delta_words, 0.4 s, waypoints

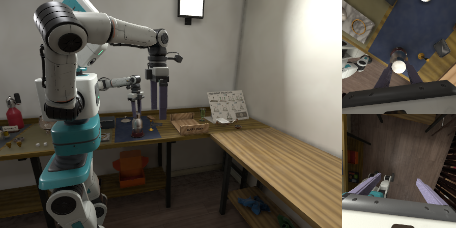R -47 194 661, 0 100 0, 31 0 -95, 128. L -248 402 1259, 0 100 0, 51 0 86, 46. Base. Camera 569, 0 30 95, 100 -1 0

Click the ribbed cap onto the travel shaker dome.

R right 0 L right 0 tipaway 0 open 34 B500500500
